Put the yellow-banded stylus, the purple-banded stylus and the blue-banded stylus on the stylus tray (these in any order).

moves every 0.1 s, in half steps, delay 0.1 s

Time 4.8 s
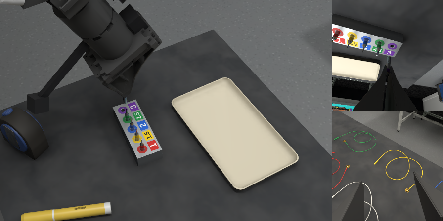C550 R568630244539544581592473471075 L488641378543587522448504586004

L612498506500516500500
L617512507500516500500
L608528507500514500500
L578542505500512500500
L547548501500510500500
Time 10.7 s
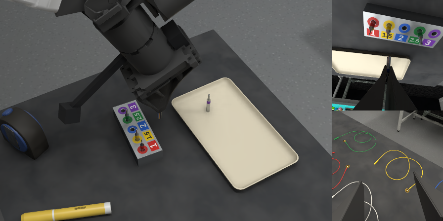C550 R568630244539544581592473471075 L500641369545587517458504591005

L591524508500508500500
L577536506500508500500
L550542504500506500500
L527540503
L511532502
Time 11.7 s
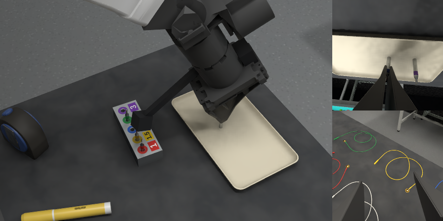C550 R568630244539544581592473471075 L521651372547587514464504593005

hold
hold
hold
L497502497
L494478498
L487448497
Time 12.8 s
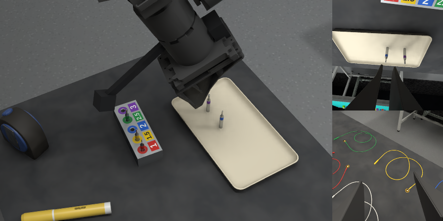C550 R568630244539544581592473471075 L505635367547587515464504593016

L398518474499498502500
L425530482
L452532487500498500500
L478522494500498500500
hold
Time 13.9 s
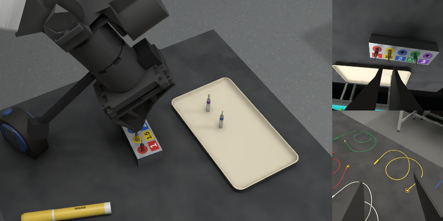C550 R568630244539544581592473471075 L488644362546587515463504593016

L503528503
L500522500
L499514502
hold
hold
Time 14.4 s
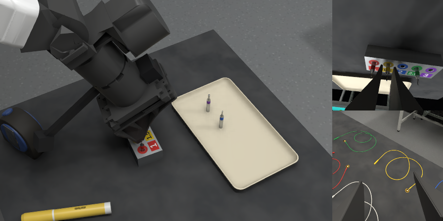C550 R568630244539544581592473471075 L488650363547587515462504593016

L498502499500500500500
hold
L499502502500498500484
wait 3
L500500500
L502490501
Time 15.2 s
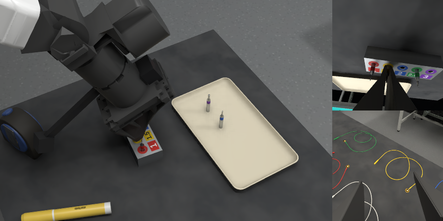C550 R568630244539544581592473471075 L488650363546587515462504592004

L500476503
L502458501
L500448500
L500462500
hold
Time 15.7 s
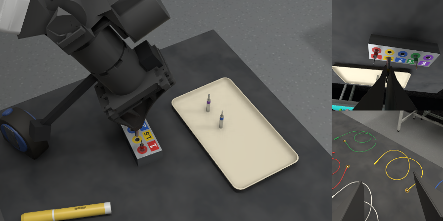C550 R568630244539544581592473471075 L488643363547587515462504592004

L499496502500500500500
hold
L506496500
L528494501500502500500
L554492502500504500500
L581492502500506500500
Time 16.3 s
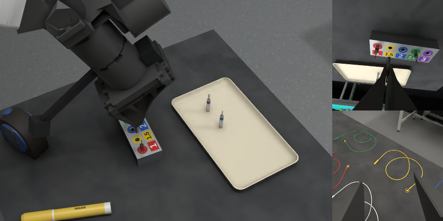C550 R568630244539544581592473471075 L490642363546587515463504593004

L595494501501508498500
L606500500501510498500
L605508499500510500500
L599524499499508502500
L585536500500508500500
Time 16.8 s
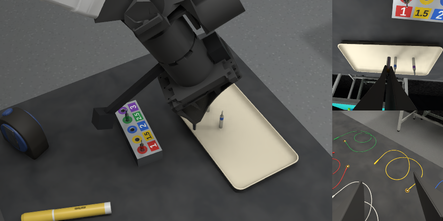C550 R568630244539544581592473471075 L515642363548587511470505595004

L557544499
L530542500502504501500
L513534498
L506524500500502500500
L501516498
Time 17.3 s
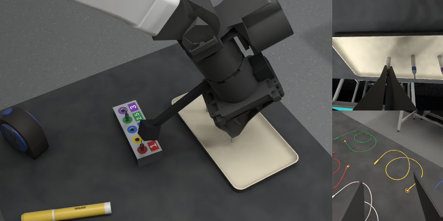C550 R568630244539544581592473471075 L525651363548587510473504596004

hold
hold
hold
L496508499499500502511
hold
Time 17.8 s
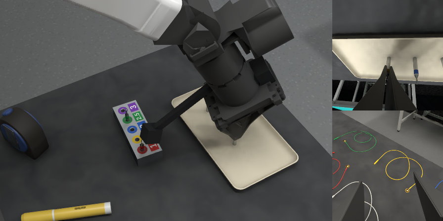C550 R568630244539544581592473471075 L525651363549587510473504596015

hold
hold
L498488499
L496458499
L487422497500500500520
L474394490
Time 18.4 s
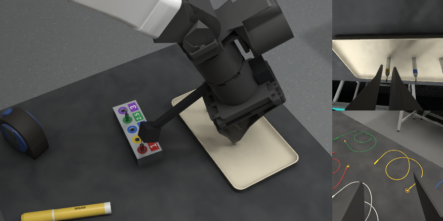C550 R568630244539544581592473471075 L524647363547588509473504596016

L463394491501500498533
L455414490
L463446491
L478474494
hold
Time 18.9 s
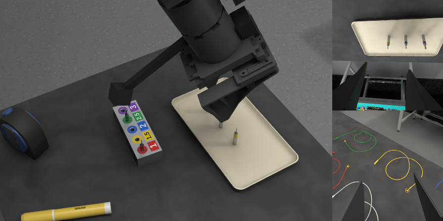C550 R568630244539544581592473471075 L516629361547587510473504596060

hold
hold
hold
hold
hold
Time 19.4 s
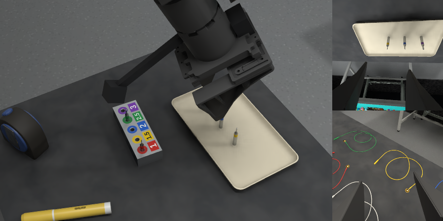C550 R568630244539544581592473471075 L515628361547588510473504596060

hold
hold
hold
hold
hold
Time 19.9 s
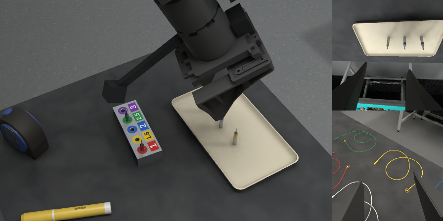C550 R568630244539544581592473471075 L515628361547588510473504596060

done
